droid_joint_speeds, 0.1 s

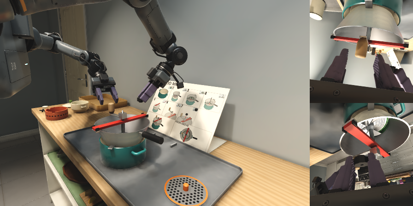R joints 113 -13 -138 60 -54 85 -4, 456 46 236, -63 11 -77, -17 -99 0, 27. L joints 107 79 -126 137 -24 18 63, 338 127 217, 7 -84 -53, 100 8 0, 50. Torso joints 567. Base. Camera 203 -573 381, 43 87 -24, 90 -44 2

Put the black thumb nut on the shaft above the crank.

[0.40, 0.23, 0.34, 0.90, -0.09, -0.31, -0.23, 1.00, 0.00, 0.00, 0.00, 0.00, 0.00, 0.00, 0.00, 0.47, 0.000, 0.000, 0.000, 0.00]
